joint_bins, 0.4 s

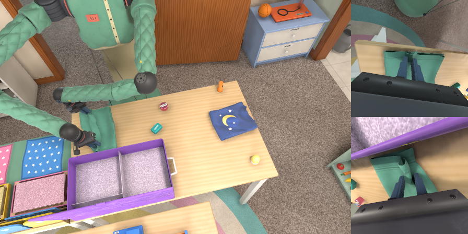R joints 86 48 -115 106 -88 47 54, 714 -184 806, 0 35 -94, -1 -94 -35, 26. L joints 75 -4 -107 101 77 -97 108, 471 -232 805, 0 34 -94, 1 94 34, 12. Torso joints 728. Base. Camera 1387 202 2048, -52 6 -85, 20 98 -5

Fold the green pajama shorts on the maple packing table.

129 129 127 129 125 130 129 60 127 127 129 127 127 130 127 56 128 128 128 128
